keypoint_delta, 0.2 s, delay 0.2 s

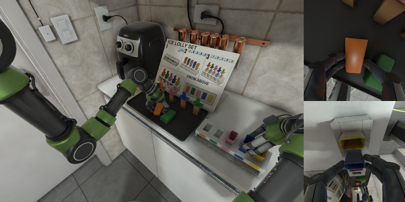R 300 468 283, -30 91 28, -70 -1 -72, 41, tips 0 -29 145, 12 29 147, -12 30 146. L -18 546 543, 6 99 16, 93 0 -36, 43, tips 0 30 146, 12 -30 147, -12 -30 147. Base. Camera 1489, -6 66 75, 100 9 0

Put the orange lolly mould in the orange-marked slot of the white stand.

R500521500489500489510500511t500509498i500492497m500492498 L500501500482500508521500492t500498499i500504500m500507500
